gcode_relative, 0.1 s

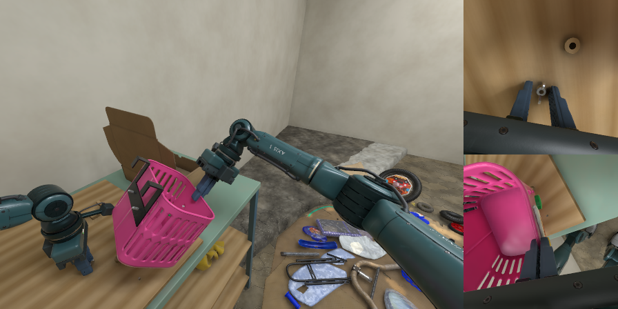R 517 27 162, -30 63 -72, 31 -65 -70, 2. L 456 319 24, 0 0 -100, -91 -41 0, 26. Base. Camera 119 -12 504, 87 -12 -48, -13 -99 0

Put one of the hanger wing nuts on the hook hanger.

T1 G91 G1 X0.0 Y0.0 Z0.0 A0.0 B0.0 C0.0 S0.0
T2 G91 G1 X-0.3 Y0.3 Z-0.5 A0.0 B0.0 C0.0 S0.0
